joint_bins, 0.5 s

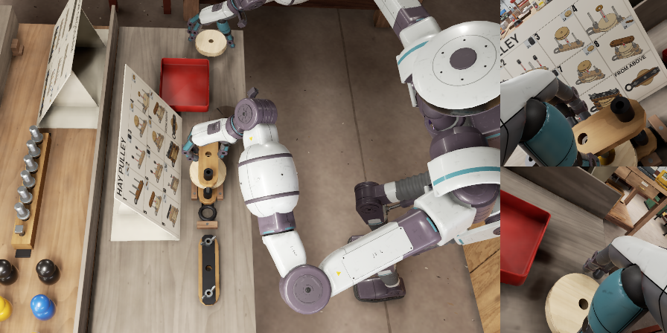R joints 93 80 -58 106 -121 64 -134, 737 -530 31, -1 0 -100, 97 -26 -1, 119, tips 21 -13 152, 34 130 154, 9 131 155. L joints 110 29 -63 112 47 -101 67, 752 -2 134, 0 0 -100, -100 1 0, 49, tips 22 -22 153, 35 -92 155, 8 -92 155. Torso joints 288. Base. Camera 779 853 1507, -9 -51 -86, -100 4 8

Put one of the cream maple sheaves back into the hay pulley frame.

127 128 127 128 127 126 129 222 128 138 129 128 119 129 128 120 128 128 128 128 128 128 128 128 74 128 128 128 128 128 128 128 128 128 128 128 128 128
